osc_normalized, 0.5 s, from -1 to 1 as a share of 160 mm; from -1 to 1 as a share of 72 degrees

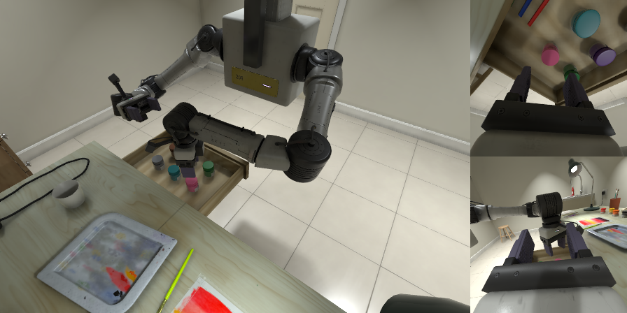R 478 -145 252, 10 95 29, 99 -11 0, 58. L 493 26 117, -1 0 -100, -83 -56 0, 58. Base. Camera 840 443 661, -59 -42 -69, -58 82 0

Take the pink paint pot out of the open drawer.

[0.000, 0.000, 0.000, 0.000, 0.000, 0.000, -0.23, 0.011, -0.026, -0.011, 0.000, 0.000, 0.000, -0.23, 0.000, 0.000, 0.000]
